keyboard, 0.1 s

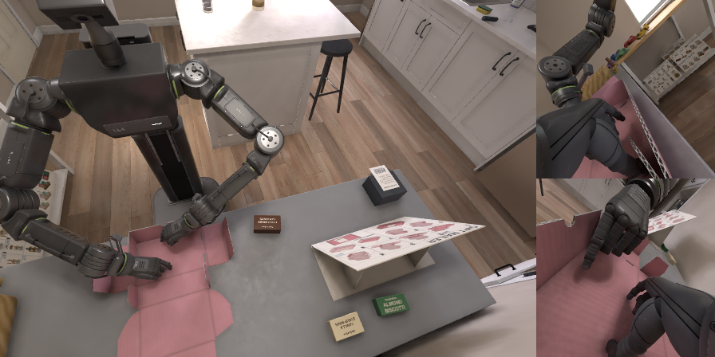R -314 857 185, 1 100 0, 100 -1 5, 45, tips 11 1 101, 13 81 103, 5 37 62, -8 33 55, -18 33 50. L -273 836 289, -16 98 -6, 92 17 35, 47, tips 13 0 105, 12 -82 106, 5 -36 62, -8 -34 55, -18 -32 50. Base. Camera 1689, 6 84 55, 100 -7 0

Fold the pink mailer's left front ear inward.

R> x1 index 1 -1 0 L> a1 r1 w1 x1 thumb 0 1 0
